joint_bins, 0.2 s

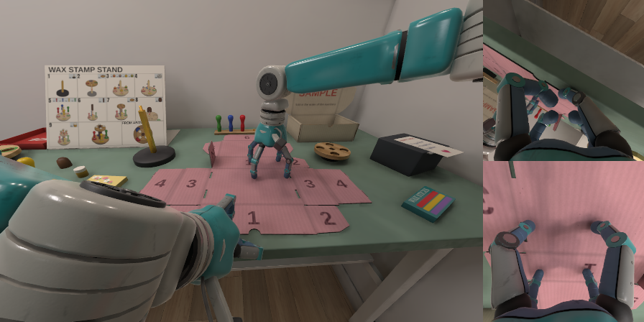R joints 75 21 -77 56 82 -77 4, 549 -99 864, 1 1 -100, 71 71 1, 104, tips 0 -60 123, 59 0 123, 0 57 123, -59 0 123. L joints 57 25 -91 124 12 -87 91, 336 11 858, 59 -26 -76, -70 30 -65, 4, tips 0 -2 122, 19 0 91, 0 -20 91, -19 0 91. Torso joints 486. Base. Head -3 30. Camera 162 -4 1105, 87 -5 -50, -5 -100 0

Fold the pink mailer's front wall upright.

128 128 128 128 128 128 128 209 128 128 128 128 128 128 128 128 128 128 128 128 129 128 129 128 129 128 128 28 128 129 129 128 128 128 128 128 128 128 128 128 128 128 128 128 128 128
